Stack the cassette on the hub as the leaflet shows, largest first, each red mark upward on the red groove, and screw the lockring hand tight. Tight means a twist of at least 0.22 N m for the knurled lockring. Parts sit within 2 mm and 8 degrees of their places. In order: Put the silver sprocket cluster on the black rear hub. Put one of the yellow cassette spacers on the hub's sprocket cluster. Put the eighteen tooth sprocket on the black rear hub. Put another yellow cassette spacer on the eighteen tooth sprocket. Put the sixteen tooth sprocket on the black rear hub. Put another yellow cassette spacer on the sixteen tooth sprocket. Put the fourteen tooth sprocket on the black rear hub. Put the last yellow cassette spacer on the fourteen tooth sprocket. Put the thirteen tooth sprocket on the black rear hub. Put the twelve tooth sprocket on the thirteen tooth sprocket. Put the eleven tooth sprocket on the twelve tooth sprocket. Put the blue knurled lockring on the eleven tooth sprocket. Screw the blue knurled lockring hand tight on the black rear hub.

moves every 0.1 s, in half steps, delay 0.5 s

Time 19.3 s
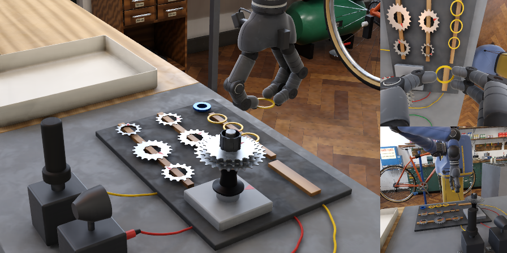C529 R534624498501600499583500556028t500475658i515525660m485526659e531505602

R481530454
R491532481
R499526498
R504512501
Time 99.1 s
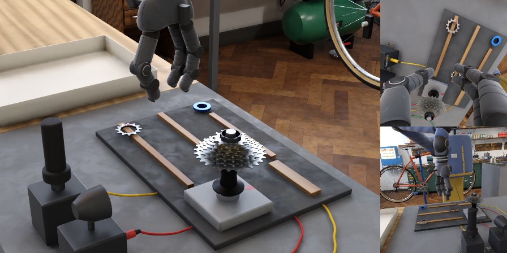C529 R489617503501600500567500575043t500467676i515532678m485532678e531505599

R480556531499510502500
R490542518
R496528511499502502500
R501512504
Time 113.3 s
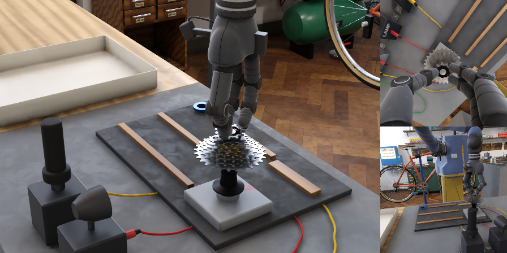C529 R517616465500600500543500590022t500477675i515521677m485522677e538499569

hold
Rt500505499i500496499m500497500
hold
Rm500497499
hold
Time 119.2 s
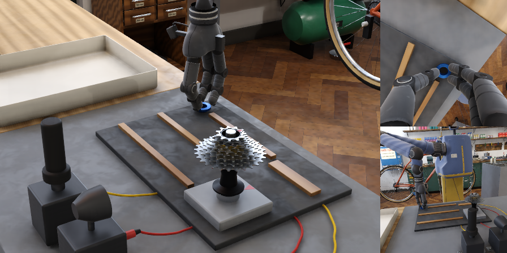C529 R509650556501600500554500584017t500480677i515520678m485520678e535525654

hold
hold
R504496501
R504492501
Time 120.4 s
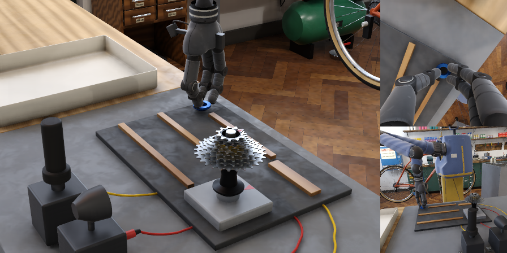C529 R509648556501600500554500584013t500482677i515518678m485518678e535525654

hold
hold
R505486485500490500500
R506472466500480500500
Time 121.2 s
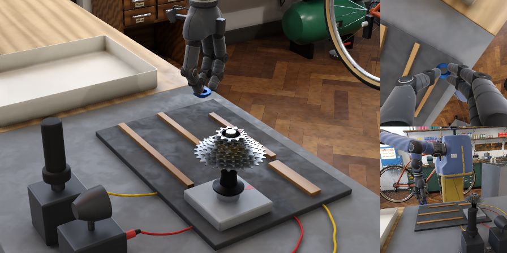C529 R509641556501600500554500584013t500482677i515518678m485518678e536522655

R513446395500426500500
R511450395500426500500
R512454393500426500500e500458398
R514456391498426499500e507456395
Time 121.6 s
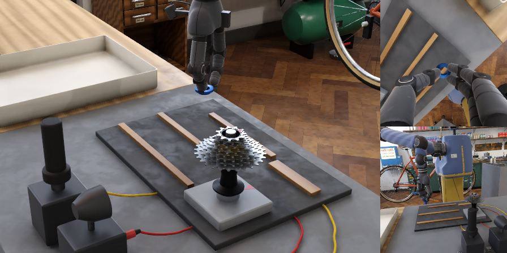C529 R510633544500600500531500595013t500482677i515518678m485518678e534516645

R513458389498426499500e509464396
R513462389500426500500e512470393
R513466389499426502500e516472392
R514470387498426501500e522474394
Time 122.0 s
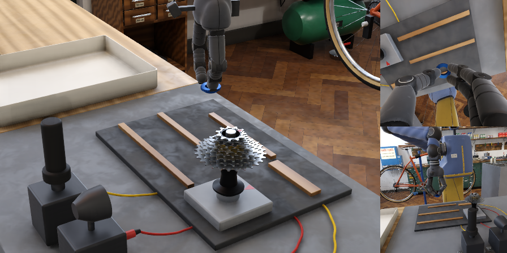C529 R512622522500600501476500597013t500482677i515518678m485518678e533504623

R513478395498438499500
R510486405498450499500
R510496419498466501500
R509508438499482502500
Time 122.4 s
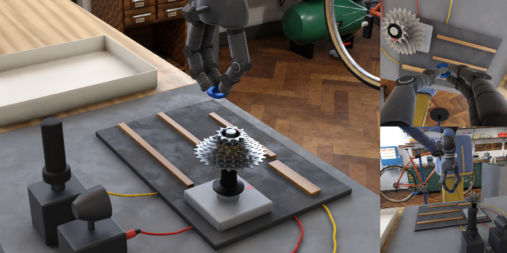C529 R514613497501600501427500569013t500482677i515518678m485518678e535494599

R506518466
R504520489498498501500
R502516499
R504510501
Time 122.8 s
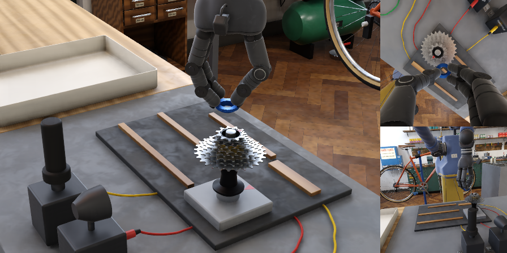C529 R517609474501600501404500527013t500482677i515518678m485518678e541489576

R504506499
R504504499
hold
hold
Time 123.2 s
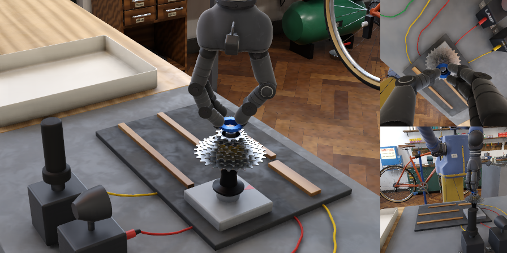C529 R517612465500600501402500518013t500482677i515518678m485518678e542491567

R502502501500522500500t500518492i500486494m500486494
R502502499500548500500i500485494
R502502499500572500500t500519491m500485494
R504502499500588500500
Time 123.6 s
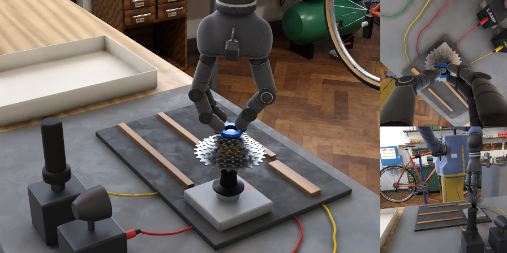C529 R517614465500600500402500518013t500482676i515517678m485517678e541493567

R504502499500596500500e485532502
R504502499500598500500
R504502499500598500500
R504502499500598500500
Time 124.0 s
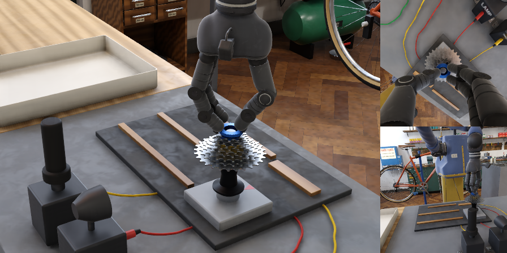C529 R517614465500600500406500535013t500482676i515517678m485517678e540495568

R504502499500596500500
R504502499500598500500e488532498
R504502499500598500500
R505502497500598500500
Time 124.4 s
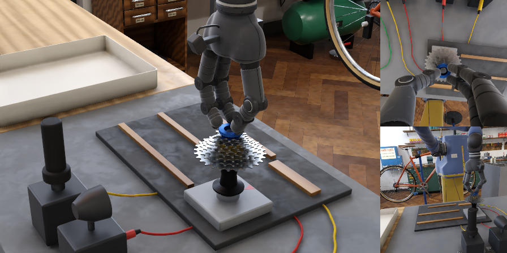C529 R518614465500600500450500587013t500482676i515517678m485518678e537500569

R503502497500596500500e490530499
R503502497500598500500
R503502497500598500500
R503502497500598500500e492528500
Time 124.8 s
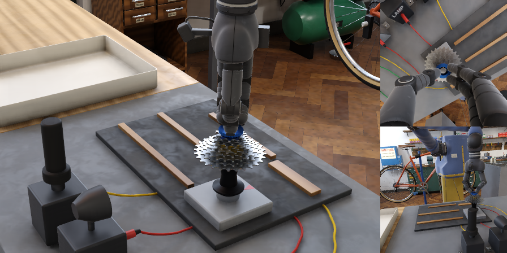C529 R518615465500600500522500598013t500482676i515518678m485518678e534506570

R503502497500596500500
R503502497499592502500e500502500
R503502497499586502500e502494499
R502502499500590500500
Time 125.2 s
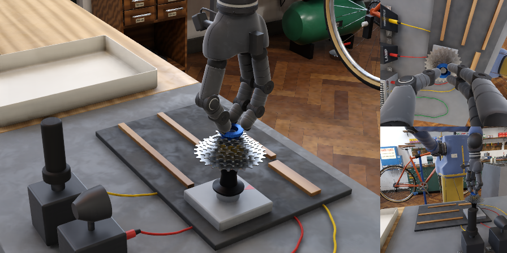C529 R518615465500600500582500558013t500482676i515518678m485518678e533512571

R501502498500596500500e494522500
R501502498500592500500e502496499
R501502498499588502500e503492497
R501502498499588502500
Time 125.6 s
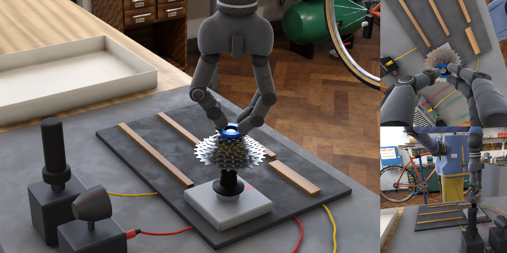C529 R518615465500600500599500490013t500482676i515518678m485518678e532514571

R501502498500586500500e494520500
R501502498500586500500e503496497
R501502498499590502500e503494497
R502502501499594502500
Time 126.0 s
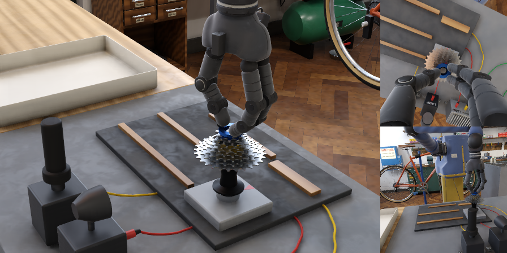C529 R518615465500600500570500429013t500482676i515517678m485518678e532514571

R500502500500592500500
R502502501500586500500e501498496
R502502501500588500500e505486497
R502502501499594502500
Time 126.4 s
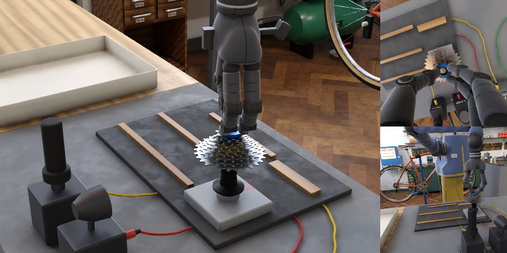C529 R518615464500600500512500401013t500482676i515517678m485517678e532514570

R502500501499578502500
R502500501500540500500
hold
hold
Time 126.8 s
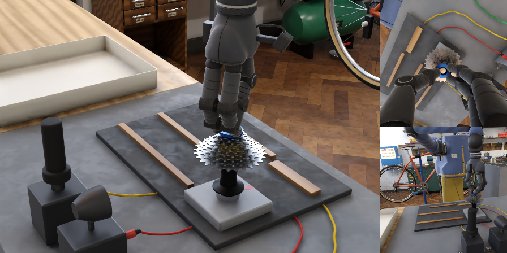C529 R518615464500600500447500415013t500481676i515517678m485517678e532515570

Re502494499
R504498499500498500500t500514494i500490496m500490496
R504498499500490500500t500503498i500499499m500499499e503492497
R504498499500478500500t500494500i500506500m500506500e502492499
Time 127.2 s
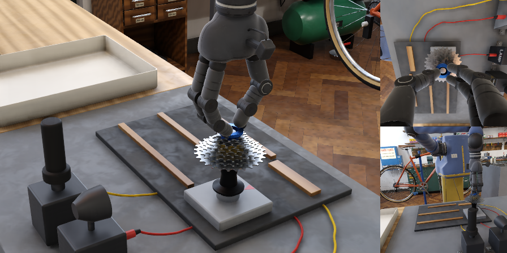C529 R517615464500600500411500454013t500482676i515517678m485517678e531516571

R504498499499450502500t500493500i500507500m500507500
R504498499499420502500t500493501i500507501m500507501
R504496501500406500500t500495501i500503500m500503500e508482494
R502496501500404500500t500496501i500501500m500501500
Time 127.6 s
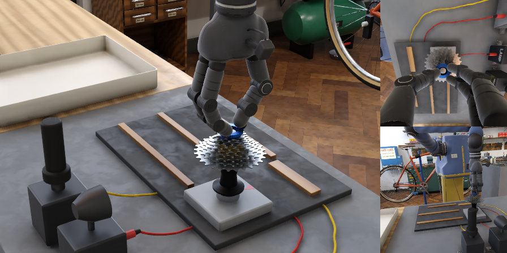C529 R517615465500600500411500454013t500482676i515517678m485517678e532514570

R504496499500404500500t500498500e509480492
R504498499500404500500t500501500
R504496499500404500500e511478493
R504498501500404500500
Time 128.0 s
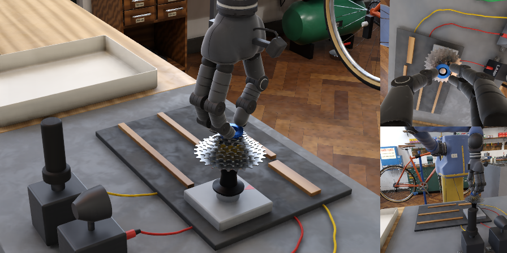C529 R518615464500600500434500424024t500476676i515523678m485523678e533512570

R504496501500406500500
R504496501500406500500e511478491
R504496501500402500500
R504496499500400500500e514474488
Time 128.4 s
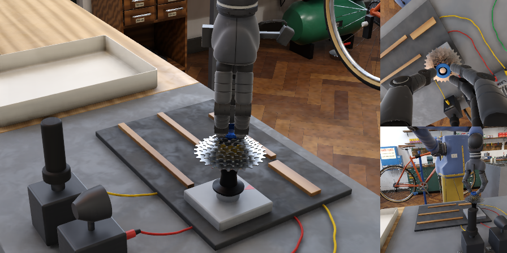C529 R518615464500600500502500400028t500473677i515524678m485524678e535506570

R504498501500400500500
R502496501500402500500e516474488
R502498501500400500500
R502496501498400499500e519472487
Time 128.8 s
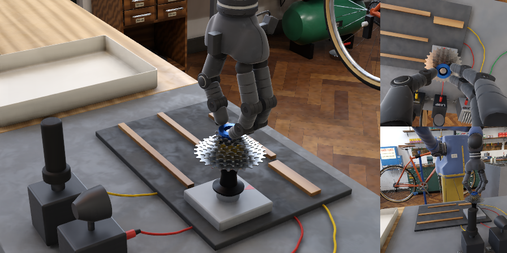C529 R518615465500600500568500427027t500475677i515524678m485524678e537500569

R504496501498398499500
R504496501500398500500
R504498501500400500500e523474480
R502496499498400499500
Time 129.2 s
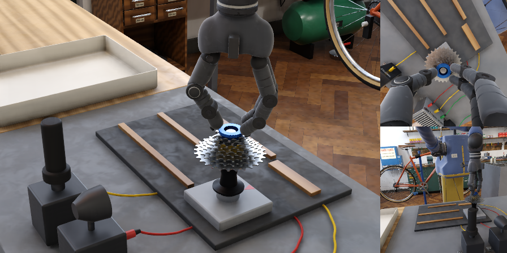C529 R518615465500600500600500495027t500475677i515524678m485524678e541493567

R502496501498400499500
R502496501499400502500e526472477
R502496501499402502500
R502496499500406500500
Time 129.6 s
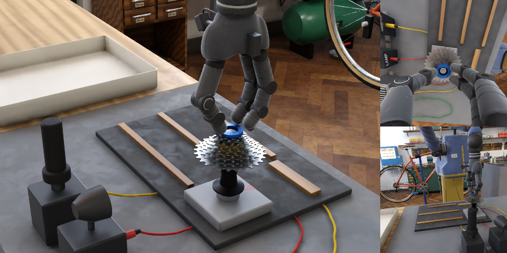C529 R518615465501600500575499566027t500475677i515524678m485524678e546486564

R502498499500424500500e511492485
R502498499498460499500
R501496502500490500500
hold
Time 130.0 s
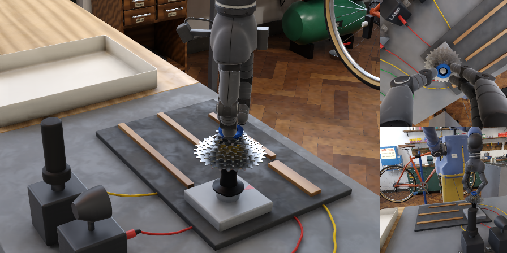C529 R518615465500600500508500600027t500475677i515524678m485524678e552479561

hold
Rt500505500i500495500m500496500e489516501
R502498499500502500500
R502498501500504500500t500505500i500495500m500496500e482522505
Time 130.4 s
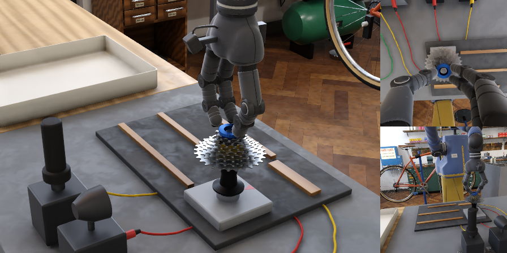C529 R518615465500600500455500589027t500475677i515524678m485524678e555475558

R504498499500506500500t500506500i500495500m500496500e482522505
R504500501500516500500t500505500i500495500m500496500e492514498
R504498501500532500500t500505500i500495500m500496500
R504500499500562500500t500504498i500497499m500498499
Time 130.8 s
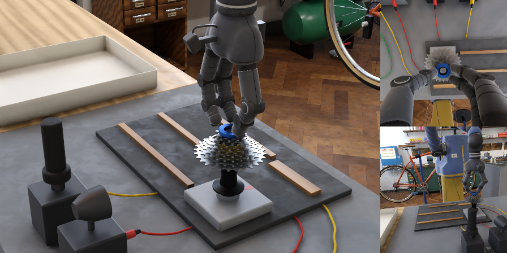C529 R518615465500600500455500589025t500476677i515523678m485523678e555475558

R504500499502588501500t500511495i500492496m500492497e474534509
R504500499502598501500t500518492i500486494m500487495
R504500499500602500500t500519491i500485493m500485494
R504500499500602500500e472540510
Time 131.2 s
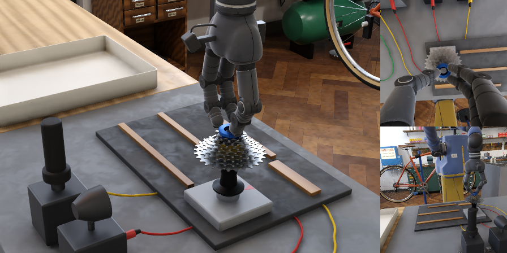C529 R518615465500600500461500592014t500481677i515517678m485519678e553477560

R504500499500604500500i500485494
R505500497502602501500
R504500499502602501500e478540504
R503500497500600500500
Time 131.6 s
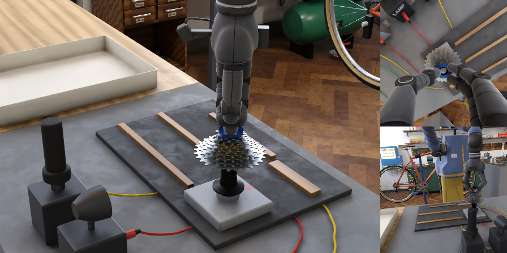C529 R518615465500600500519500598014t500482677i515518678m485519678e548483563

R502500499500598500500
R502500499500596500500e484534505
R503500497500596500500
R503500497500596500500
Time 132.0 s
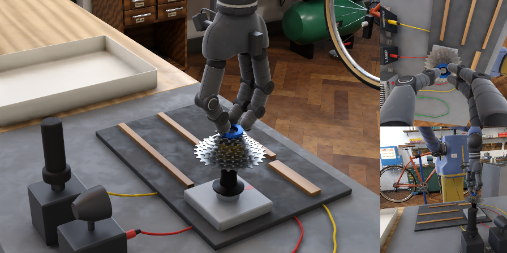C529 R518615465500600500583500556014t500482677i515518678m485519678e543491566

R503500497500596500500e485534500
R502500499500598500500
R502500499500598500500
R501500498500598500500e489530496
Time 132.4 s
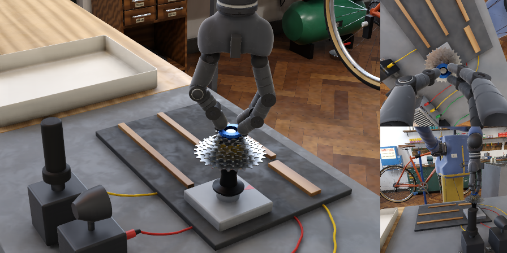C529 R518615465500600500599500484014t500482677i515518678m485519678e539497569

R501500498502596501500
R502500499502596501500
R502498499499596502500e490530499
R502498499499598502500
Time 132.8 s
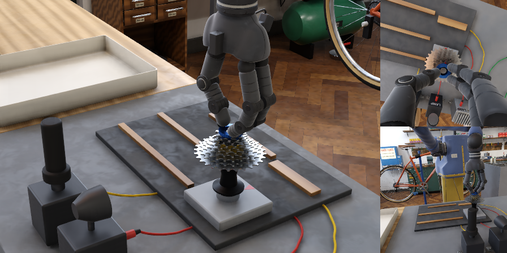C529 R518615465500600500562500422014t500482677i515518678m485519678e536504570

R502498499500598500500e493526496
R501498498500598500500
R502498501500596500500
R502498501500584500500e494522498
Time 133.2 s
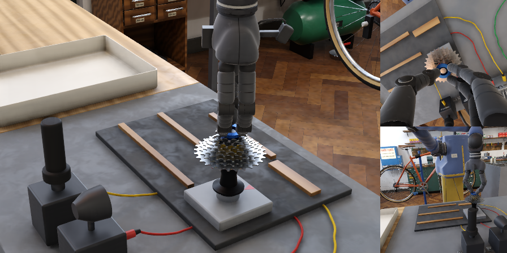C529 R518615464500600500493500400014t500481677i515517678m485519678e533510570

R502498501500548500500
hold
hold
Re502496494
